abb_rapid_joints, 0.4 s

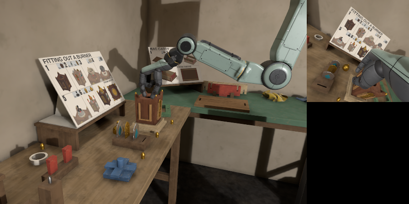R joints -4 8 106 -13 -72 19, 650 13 206, 12 -1 -99, 96 -26 12, 7, tips 19 38 149, 21 75 150, 8 52 89, -13 48 79. Torso joints 780. Base. Camera 442 909 455, 19 -94 -30, -98 -21 2
MoveAbsJ [-3.9,7.9,105.9,-12.9,-72.0,19.0], vmax, fine, tool0;
g_MoveTo 6.8;
Set_thumb [19.4,37.7,148.7];
Set_index [21.0,75.0,150.4];
Set_middle [8.2,52.2,89.3];
Set_ring [-13.4,48.2,79.4];
Set_torso [780.0];
Set_base [0.0,0.0,0.0];

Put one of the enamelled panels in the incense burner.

MoveAbsJ [-11.7,12.3,92.5,-18.9,-66.2,28.6], vmax, fine, tool0;
g_MoveTo 7.0;
Set_thumb [19.5,37.9,148.8];
Set_index [21.0,74.3,150.3];
Set_middle [8.2,52.3,89.3];
Set_ring [-13.6,48.1,79.5];
Set_base [-0.1,0.0,0.0];
